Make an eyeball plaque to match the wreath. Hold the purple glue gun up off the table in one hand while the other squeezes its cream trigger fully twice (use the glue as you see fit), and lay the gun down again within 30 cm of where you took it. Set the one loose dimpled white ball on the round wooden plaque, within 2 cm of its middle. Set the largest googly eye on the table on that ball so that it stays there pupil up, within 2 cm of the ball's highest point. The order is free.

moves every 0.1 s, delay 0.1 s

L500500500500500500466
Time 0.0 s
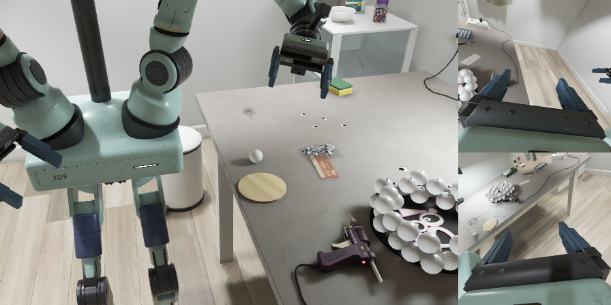C532 R423603397586546477468513406094e356519457 L536581444480533408403483515094e489515502

L506510496504499499500
L514526491509498497500
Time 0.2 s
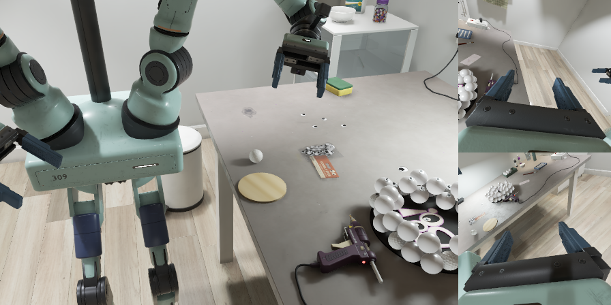C532 R423603397586546477468513406094e356519457 L536581443480534408403483515064e489515502

L523543485514497496500
L528552482517496494500
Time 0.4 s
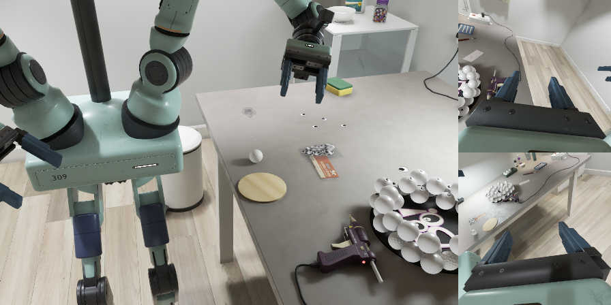C532 R423603397586546477468513406094e356519457 L539587442482540410402484512060e491516502

L531556481519495494500
L531557481520495493500
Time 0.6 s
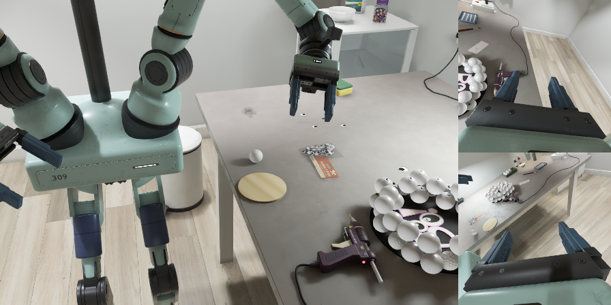C532 R423603397586546477467513406094e356519457 L545596438486550414401486509060e496518499

L532558481520495493500
L532558481520495493500
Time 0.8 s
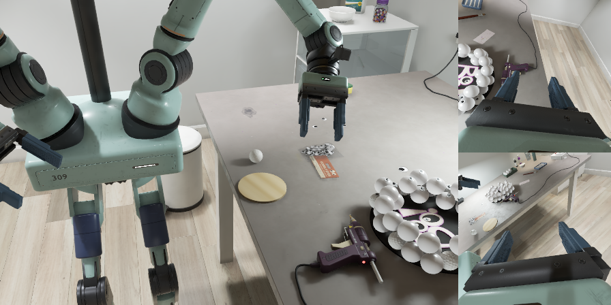C532 R423603397586546477467513406094e356519457 L550607435490560421401489504060e501520497

L533557481520495493500
L532556481520495493500
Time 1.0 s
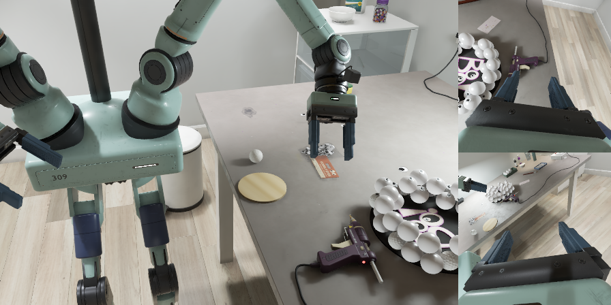C532 R423603397586546477467513406094e356519457 L556617431495570429400493501060e506524493

L531553483519495494500
L528549484518495494500
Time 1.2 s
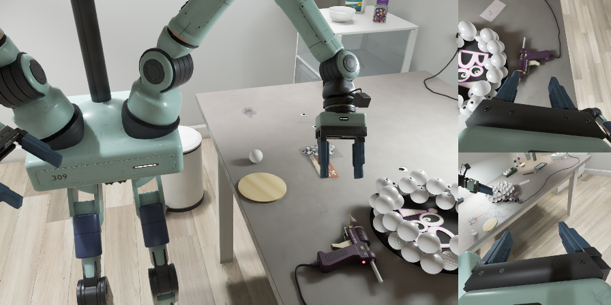C532 R423603397586546477467513406094e356519457 L562627428499578438400497497060e512528489

L522536489513496495500
L512520494
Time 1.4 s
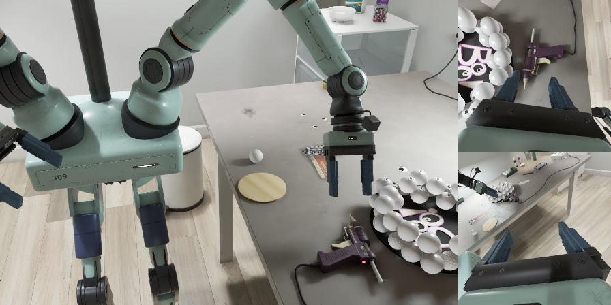C532 R423603397586546477467513406094e356519457 L566636425503585447400500495060e516533484

hold
hold
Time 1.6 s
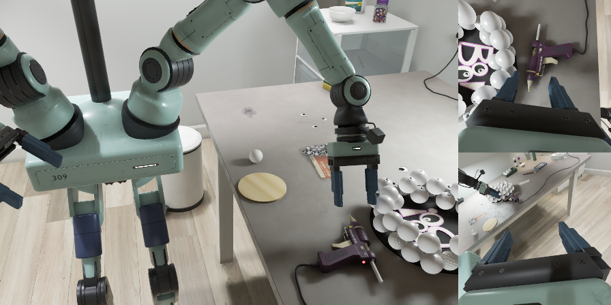C532 R423603397586546477467513406094e356519457 L568639424505586450400502493060e518536480

hold
L500501499501500500500
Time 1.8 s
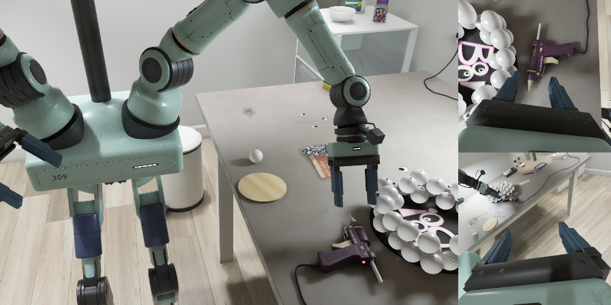C532 R423603397586546477467513406094e356519457 L568639424506586450400503493060e518536480

L500508496
L499517492
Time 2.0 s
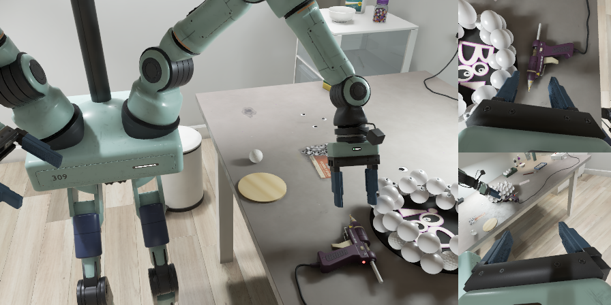C532 R423603397586546477467513406094e356519457 L568639424506587450400503493060e518536480

L499525488
L499528487
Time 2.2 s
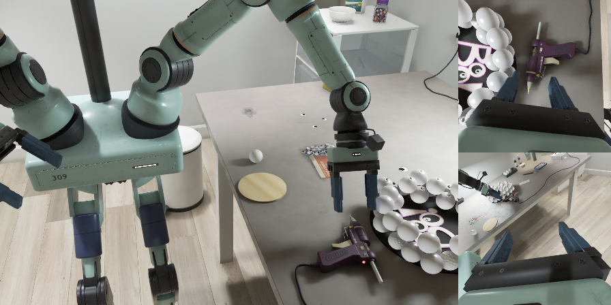C532 R423603397586546477468513406094e356519457 L568643423505587451400502493060e519538479

L500526488
L500522490
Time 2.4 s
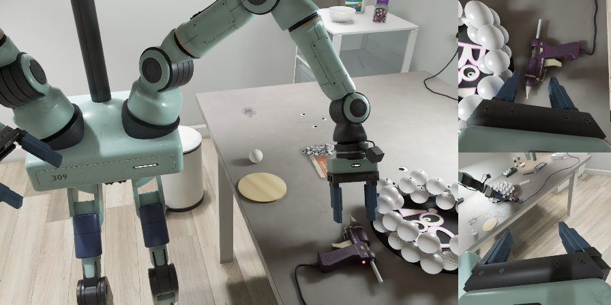C532 R423603397586546477468513406094e356519457 L568648420505587451400502493060e521541477

L501516493
L501512495
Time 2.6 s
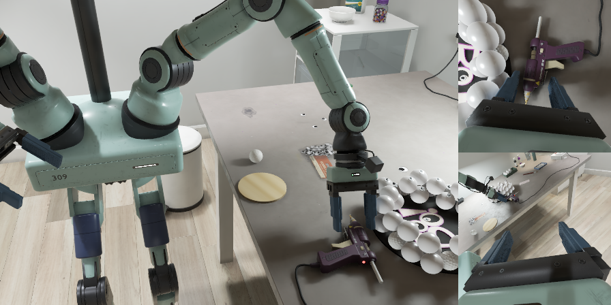C532 R423603397586546477468513406094e356519457 L568652418505587451400502493060e523544475

hold
hold
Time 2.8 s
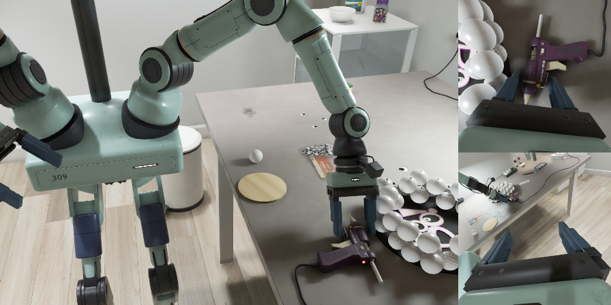C532 R423603397586546477467513406094e356519457 L568654418505587451400502493060e524546474

L500500500
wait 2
R500500500500500500480 L500500500500500500460
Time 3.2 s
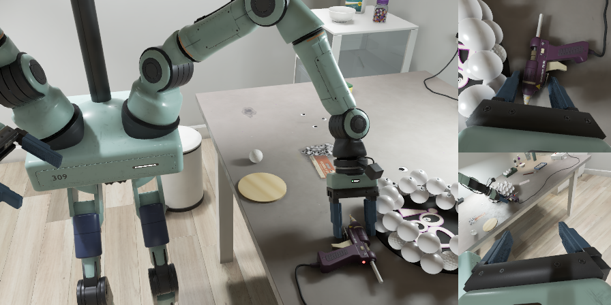C532 R423603397586546477467513406094e356519457 L568654417506587451400503493060e524546474

L500500500500500500460
L500500500500500500460
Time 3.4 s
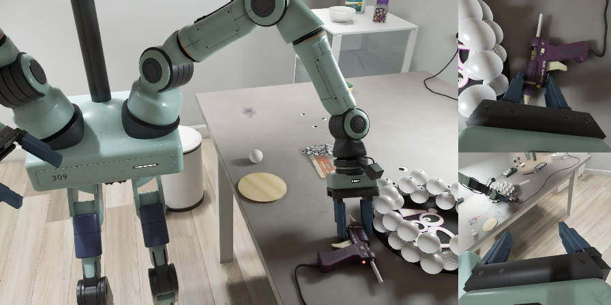C532 R423603397586546477468513406079e356519457 L568654417506587451400503493043e524546474

L500500500500500500490
R507501504499499502500 L499493500500500500490
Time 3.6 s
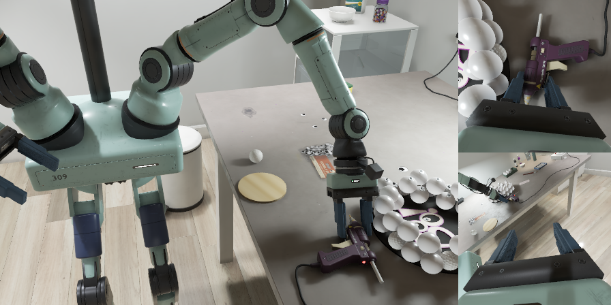C532 R423603397586546477468513406074e356519457 L568654418506587451400503493043e524546474

R518503510497496505500 L499481500499500501490
R533505519494493509500 L493472505496499502500
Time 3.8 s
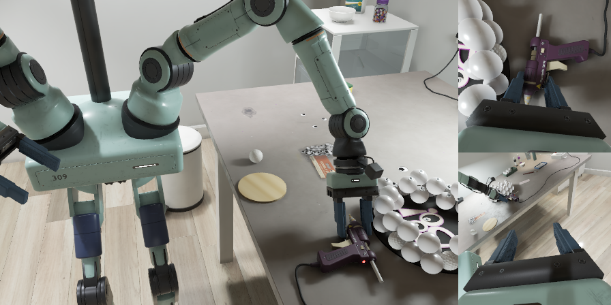C532 R424603398585547477468512406074e356519457 L568653418506587451400503493043e524546474

R544507525491491512500 L483472515491496506500
R551507530490490514500 L473479524486495509500
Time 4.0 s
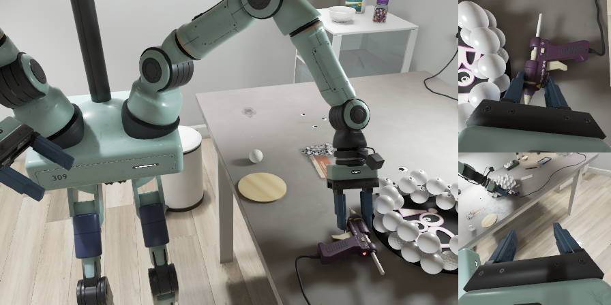C532 R431604401583551479472506404074e356519457 L567648418505586449400501492043e522543475

R554508532490489515500 L468487528483494511500
R554507532490489515500 L467494528482494511500
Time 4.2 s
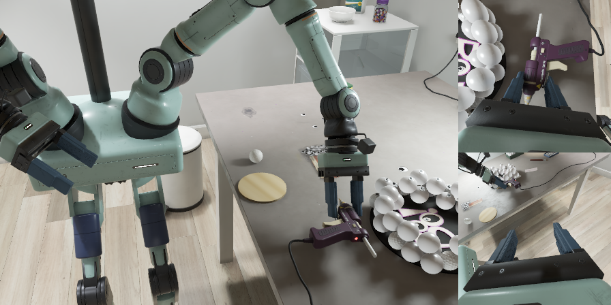C532 R440606407580557481478498402074e358518457 L562644423502581441401494489043e521539481

R554507531490489515500 L466496528482494511500
R550506528490490514500 L469497527483494510500
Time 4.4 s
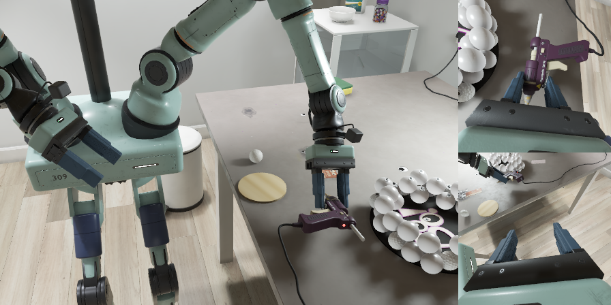C532 R450607412575563482486490402074e361518455 L556643428499574432402486486043e521537487

R544505524491491513500e523505479 L474497524485495508500
R537504521492492511500e521506479 L478497521487495507500
